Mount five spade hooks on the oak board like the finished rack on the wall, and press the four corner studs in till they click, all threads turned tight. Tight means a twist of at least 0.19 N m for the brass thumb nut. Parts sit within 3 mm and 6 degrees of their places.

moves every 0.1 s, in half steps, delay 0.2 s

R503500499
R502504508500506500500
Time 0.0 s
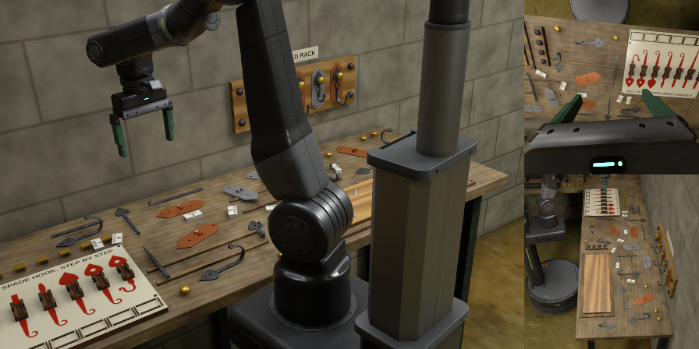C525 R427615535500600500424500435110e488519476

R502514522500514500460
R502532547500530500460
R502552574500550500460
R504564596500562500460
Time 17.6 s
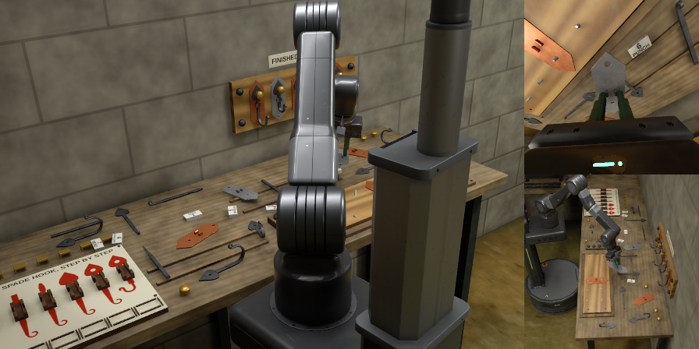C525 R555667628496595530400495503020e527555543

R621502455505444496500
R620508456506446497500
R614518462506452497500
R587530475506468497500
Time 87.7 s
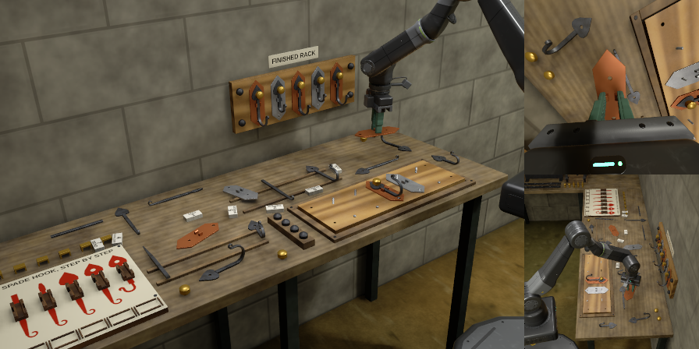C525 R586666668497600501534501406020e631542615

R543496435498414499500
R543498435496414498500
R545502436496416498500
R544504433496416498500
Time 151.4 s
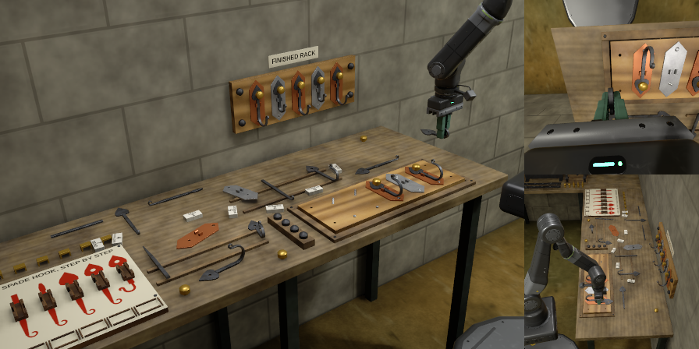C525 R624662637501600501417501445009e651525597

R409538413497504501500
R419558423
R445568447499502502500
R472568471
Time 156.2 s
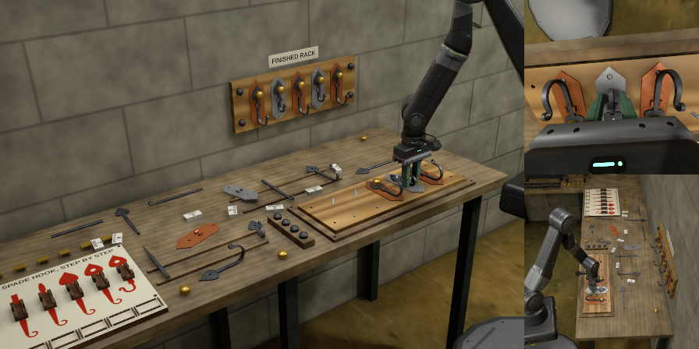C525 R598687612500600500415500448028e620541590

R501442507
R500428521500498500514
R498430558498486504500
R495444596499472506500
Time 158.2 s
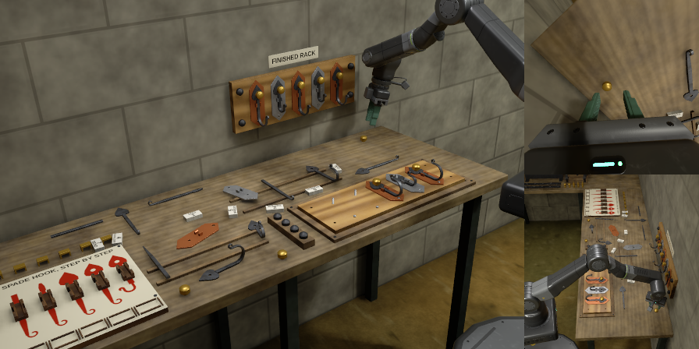C525 R587679716477597496511499401042e633568648

R495514497
hold
R501498498
hold
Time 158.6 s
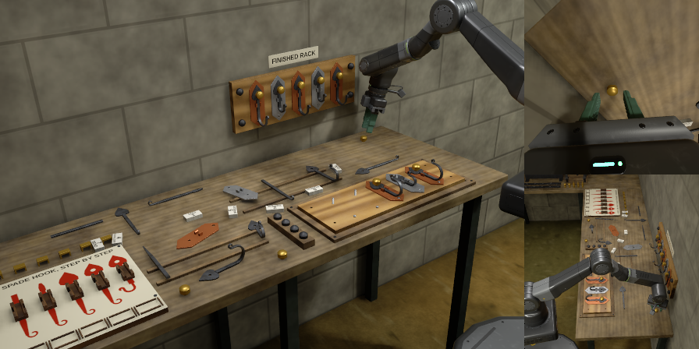C525 R585683716476597497512500401042e631572649

hold
hold
R499498497
hold
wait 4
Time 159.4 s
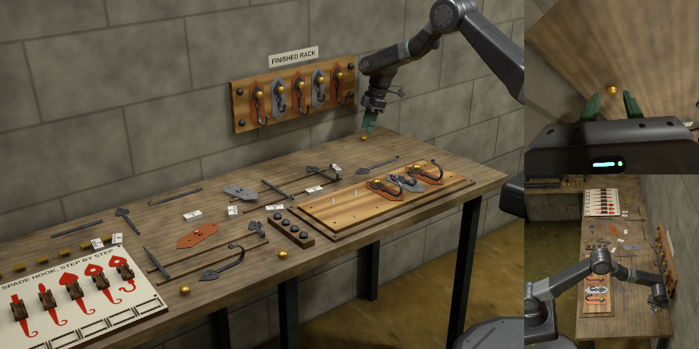C525 R585683716476597497512500401042e631572649

hold
R497504496
R495514497
R493524496
R493530496499498502500
R493528496
R495522497500500500500
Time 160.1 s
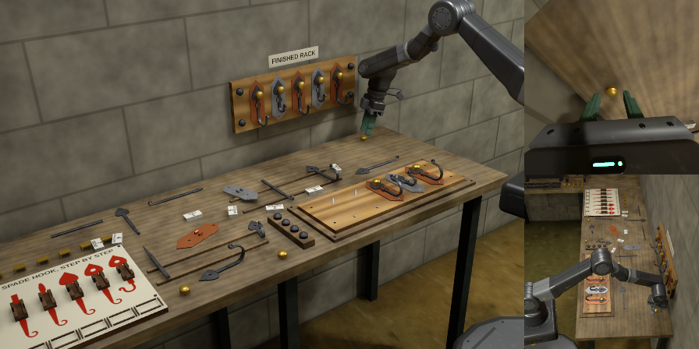C525 R584687716476597497512500401042e630575650

R496514498
R498508499
R500502500
hold
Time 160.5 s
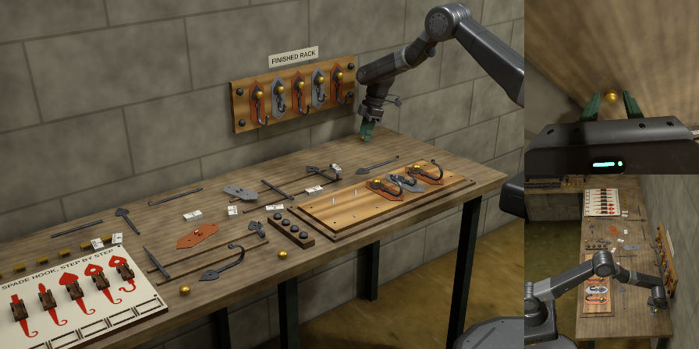C525 R582692716476597496513500401042e629578651

R501498498500500500475
hold
hold
hold
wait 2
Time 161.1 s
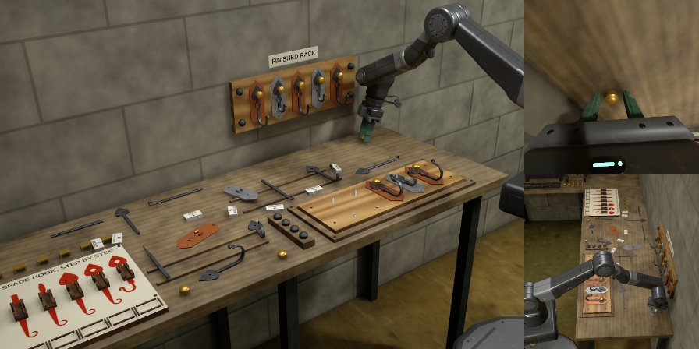C525 R582692716476597496513499401025e629578651

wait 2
R505484498500500500490
R508464498500498500500
R516436491503490499500
R524414477504478497500
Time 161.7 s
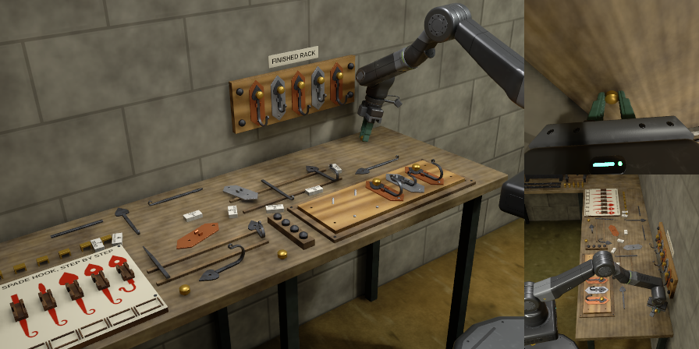C525 R583690716476597496513499401024e630575650

R525406446503458495500
R522414414505440491500
R514438387505432491500
R508462370504430493500
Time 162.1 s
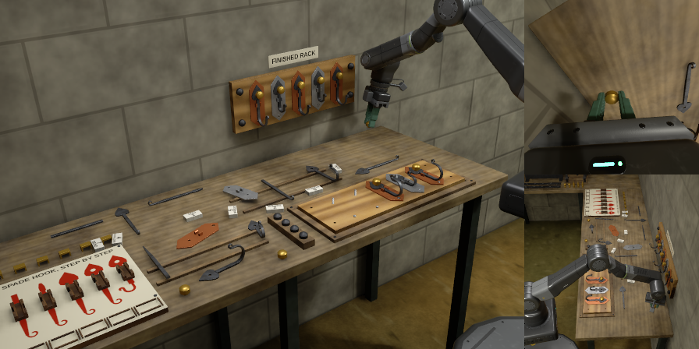C525 R588672708479598494535502407024e634559641

R504484363501428494500
R503492362498428495500
R501498361497430496500
R501500361496430498500
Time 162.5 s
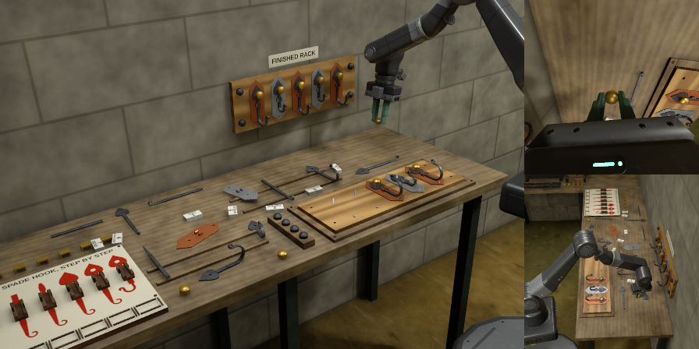C525 R589665681489599488578501437024e634546625

R503502362494430499500
R502506364492430498500
R503518367491430500500
R503530374490432501500
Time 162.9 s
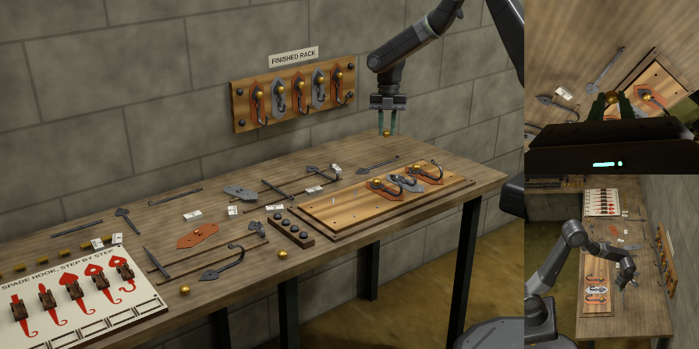C525 R590666651499598482599499485024e632540611

R505544400490448501500
R505552432492466502500
R507544463496484503500
R506530485499496502500
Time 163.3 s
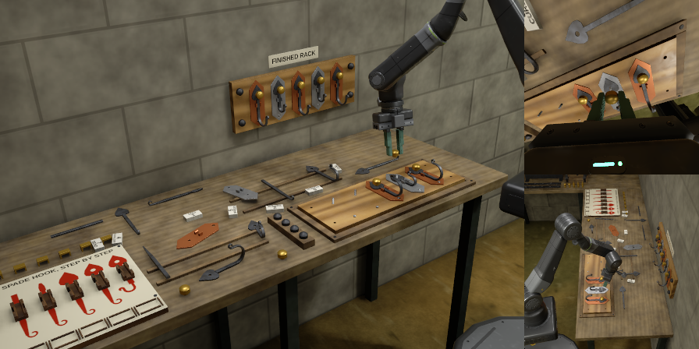C525 R590674627507597477596499529024e625541603

R505514496
R503504499500500500500
hold
hold
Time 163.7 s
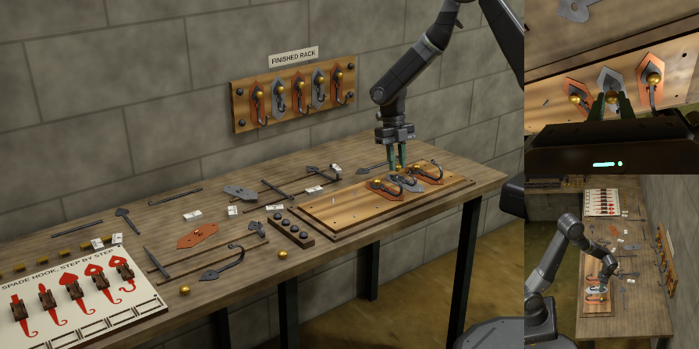C525 R591679624508597476594501533024e622543604

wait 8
R502500501
R502504501
R502508501
R502510501
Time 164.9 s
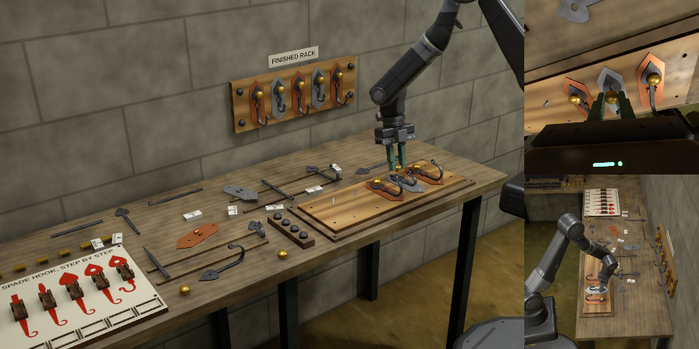C525 R591680624508597477594500533024e622544604

R502510501
R502510501
R503508499
R503508499
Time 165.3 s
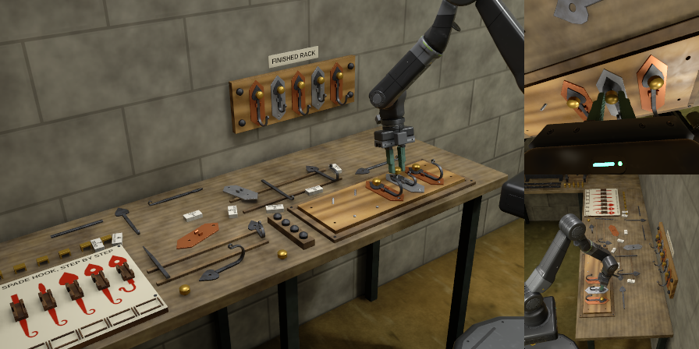C525 R591683624508597477594500533024e620545605

R503508499
hold
hold
R503500499500500500510
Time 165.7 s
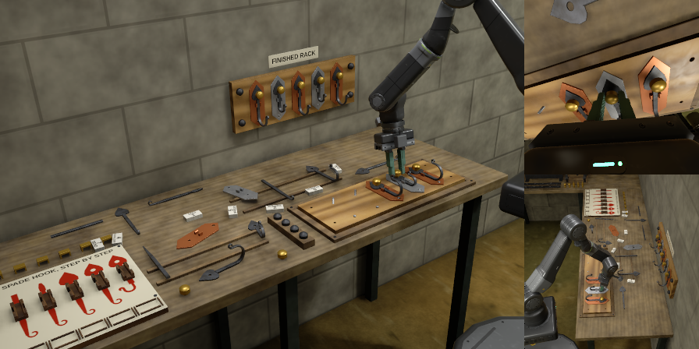C525 R591684624508597477594500533024e620546605

R503500499500500500508
hold
hold
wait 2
R502498501502500501500
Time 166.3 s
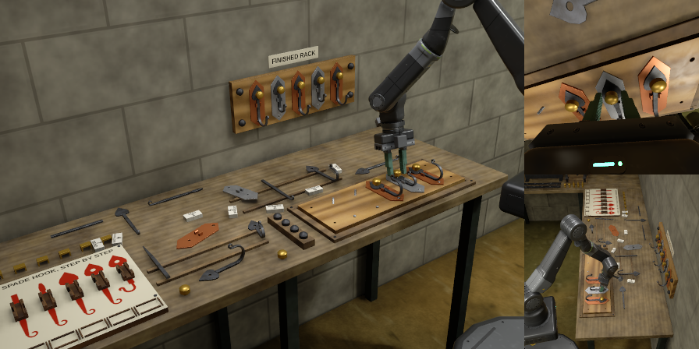C525 R591684624508597477594500533032e619546605

R502498501513500505500
R502498501526500507500
R501498498531500510500
R500498500530494512500
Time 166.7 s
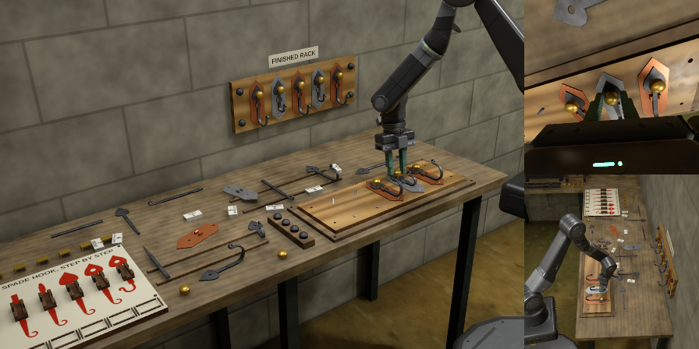C525 R591684624505599486594500533032e620544602

R502498501518462510500
R502498501507428504500
R502500501502414501500
R501500498500418500489
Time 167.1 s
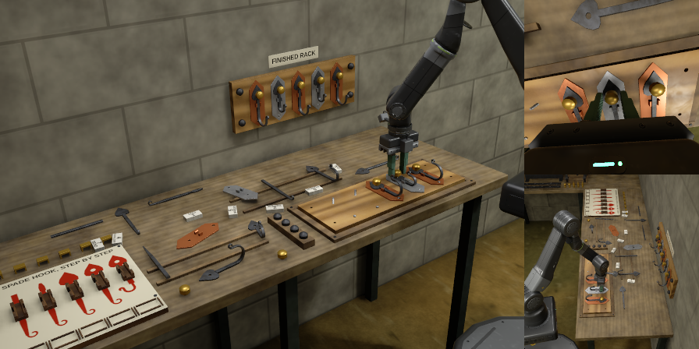C525 R591684624500600500582500558032e621542597

R503498499500448500500
hold
R503498499
hold
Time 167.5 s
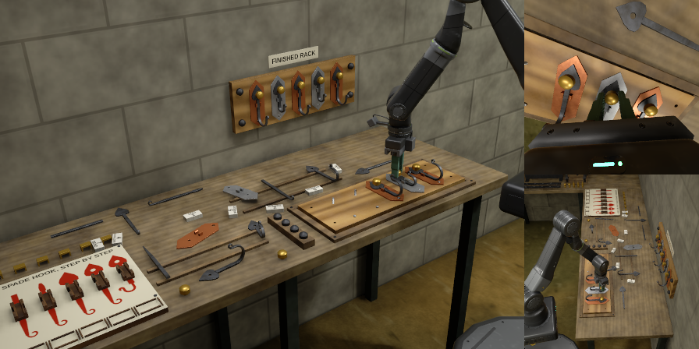C525 R591684624500600500553500585024e621542597

hold
R503498499500550500500
R503498499500600500500
R503498499499618502500
R503498499499618502500
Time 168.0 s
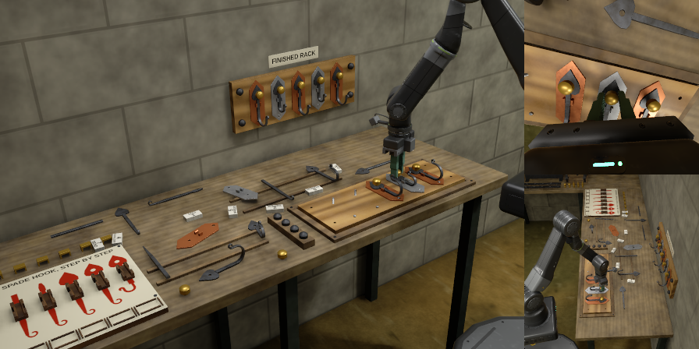C525 R591684624500600500580500560024e621542597

R503498499500620500500
R503498499500620500500
R503498499500620500500
R503498499500620500500
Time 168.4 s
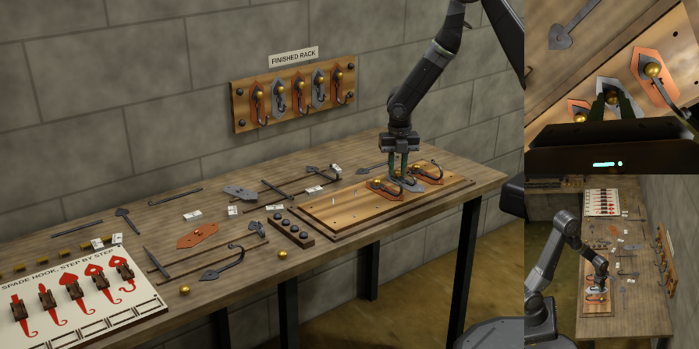C525 R591684624500600500597500476024e621542597

R503498499499620502500
R501498498499620502500
R501498498500620500500
R502498501500620500500
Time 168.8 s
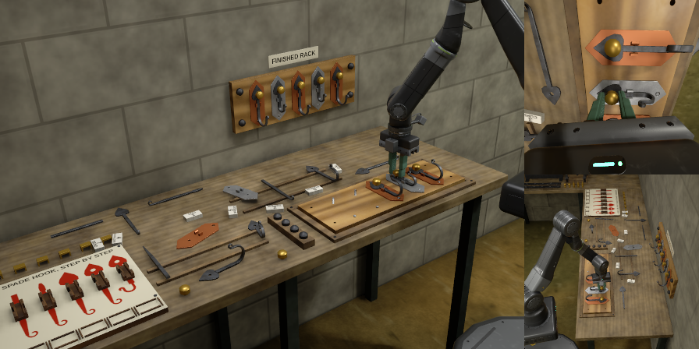C525 R591684624500600500541500409024e621542597

R502498501499620502500
R502498501499620502500
R502498501500620500500
R502498501500620500500
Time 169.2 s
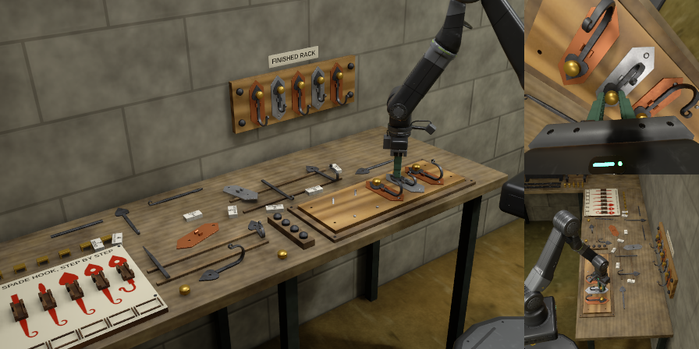C525 R591684624500600500455500411024e621542597

R502498501499620502500
R502498501499620502500
R502498501500620500500
R502498501500620500500
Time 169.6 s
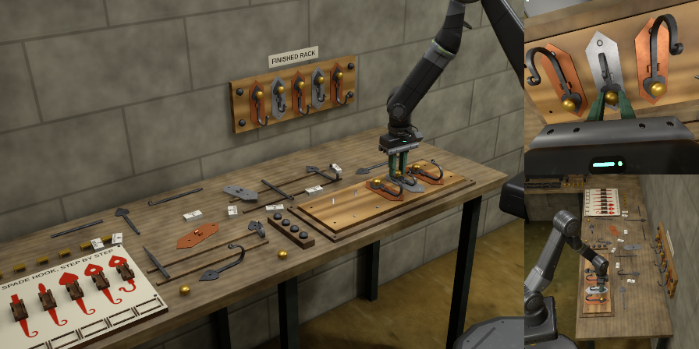C525 R591684624500600500402500480024e621542597

R502498501500618500500
R502498501500620500500
R502498501500620500500
R502498501500620500500
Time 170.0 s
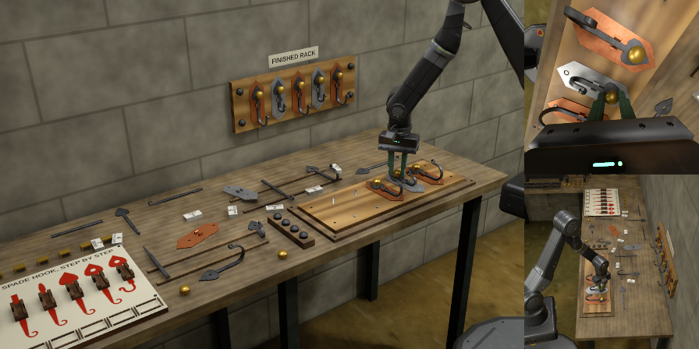C525 R591684624500600500423500564024e621542597

R502498501500620500500
R503498499500612500510
R503498499500570500508
hold
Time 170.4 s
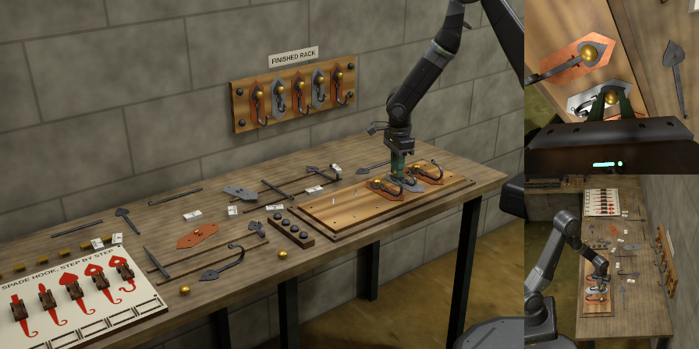C525 R591684624500600500499500600024e621542597

R503498499500504500500
hold
hold
R502500501502492501500
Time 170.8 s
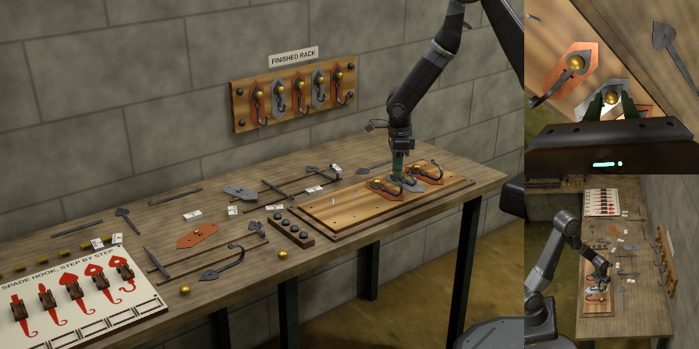C525 R591684624500600500511500599032e621542597

R502500501502450501500
R503498499500404500500
R503498499500384500500
R503498499500382500500
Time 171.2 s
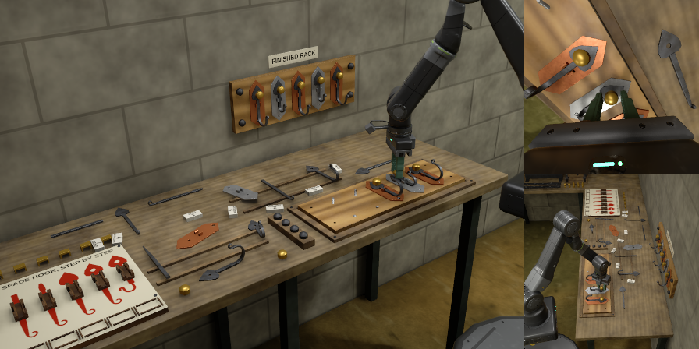C525 R591685624500600500474500597032e621542597

R503498499500380500500
R501498498500380500500
R503498499500380500500
R503500499500380500500
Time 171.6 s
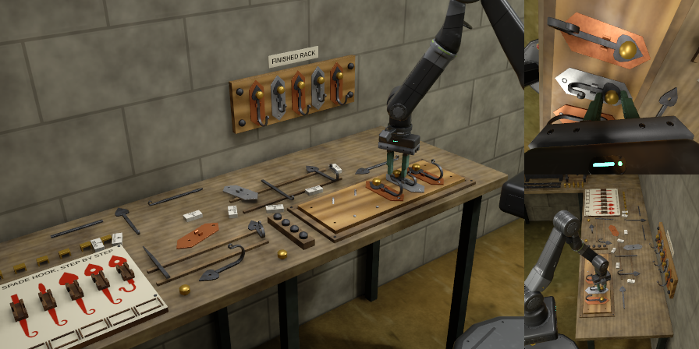C525 R591684624500600500409500541032e621542597

R502500501500380500500
R502498501500380500500
R503498499500380500500
R503498499500380500500
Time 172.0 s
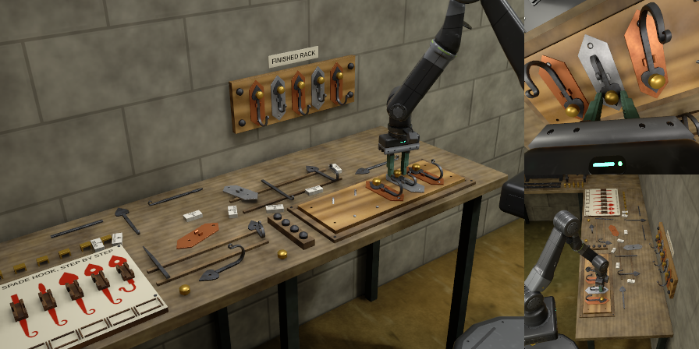C525 R591685624500600500411500454032e621542597

R503498499500380500500
R503498499500380500500
R503498499502380501500
R501498498502380501500
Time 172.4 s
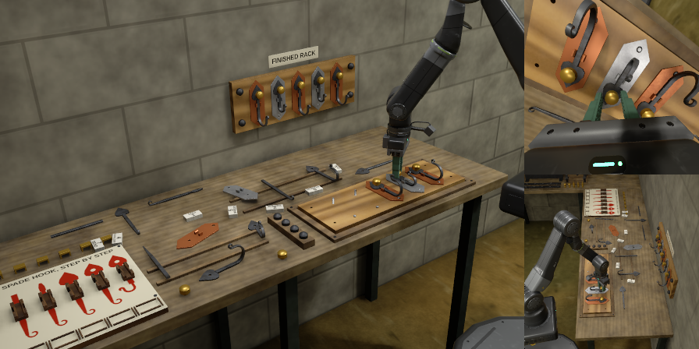C525 R591684624500600500481500402032e621542597

R500498500500382500500
R502500501500382500500
R503500499500380500500
R503498499500380500500
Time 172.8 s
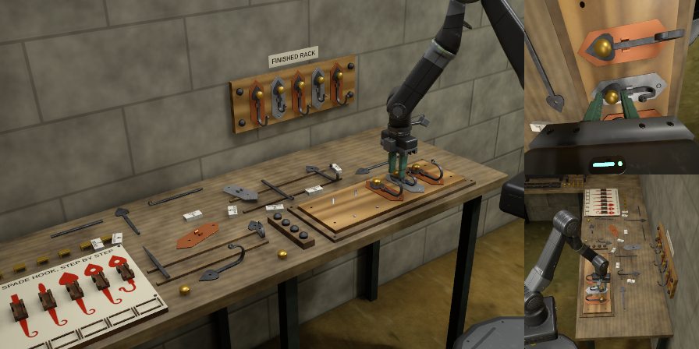C525 R591684624500600500564500423032e621542597

R503498499502380501500
R503498499502380501500
R503498499500380500500
R502498501500380500500
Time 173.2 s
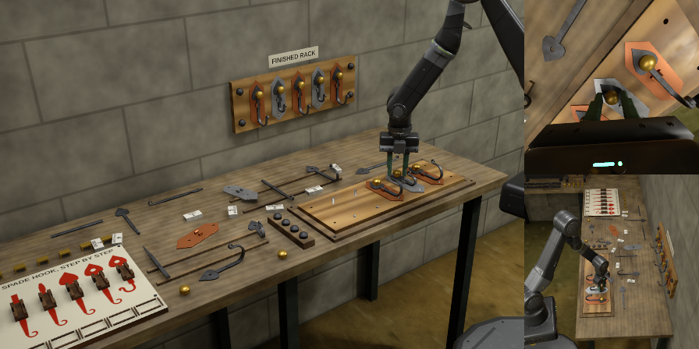C525 R591684624500600500600500503032e621542597

R502500501500380500500
R503500499500388500489
R503498499500430500500
hold
